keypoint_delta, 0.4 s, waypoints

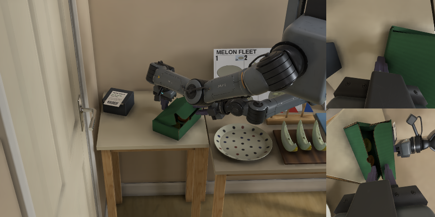R 150 1180 1628, -77 42 49, -36 -91 23, 24. L 4 1226 1710, 0 99 17, 84 9 -53, 0. Base. Camera 1289, 0 59 81, 100 0 0

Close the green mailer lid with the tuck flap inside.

R492518506499495500502504498 L500500500 B500500500
